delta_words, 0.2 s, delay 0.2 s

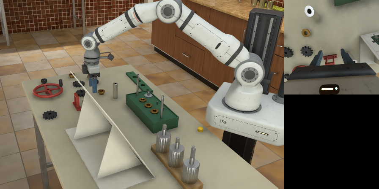R -205 673 1339, 0 100 0, 35 0 -94, 61. Base. Camera 776, 2 47 89, 100 -4 0

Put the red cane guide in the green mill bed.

R left 71 up 2 near 12 ccw 5 B499500500
